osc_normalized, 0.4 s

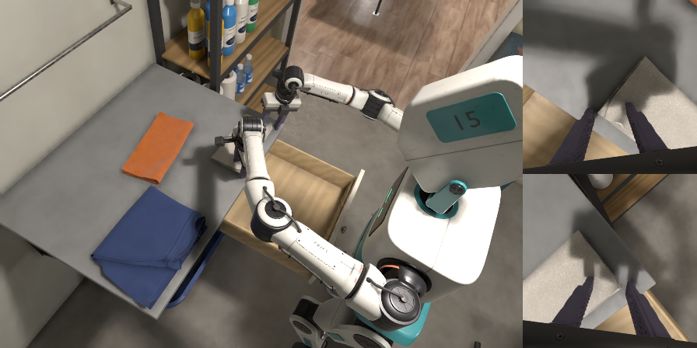R 608 -245 190, 17 5 -98, -67 -72 -16, 55. L 590 -25 189, 12 -9 -99, 79 -60 15, 54. Base. Camera 262 584 1201, 21 -52 -83, -84 -53 12

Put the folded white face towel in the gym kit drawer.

[0.001, 0.003, -0.003, -0.004, 0.005, -0.001, 0.31, -0.001, -0.002, 0.003, 0.005, 0.001, 0.002, 0.31, 0.000, 0.000, 0.000]
